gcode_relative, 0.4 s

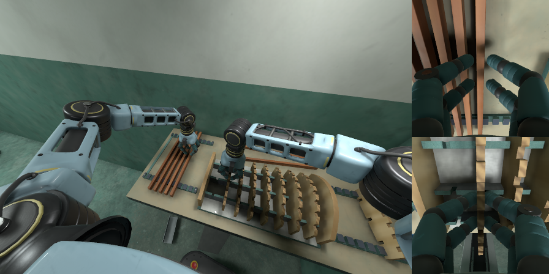R 434 65 124, -1 -2 -100, 14 -99 2, 2, tips 19 -9 130, 19 10 130, -19 10 130, -19 -9 130. L 517 303 59, 0 -1 -100, 13 -99 1, 15, tips 19 15 131, 19 -16 131, -19 -16 131, -19 16 131. Base. Camera 129 36 618, 65 29 -70, 41 -91 0

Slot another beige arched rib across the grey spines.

T1 G91 G1 X0.8 Y-0.6 Z-17.7 A0.0 B0.0 C0.0 S0.0
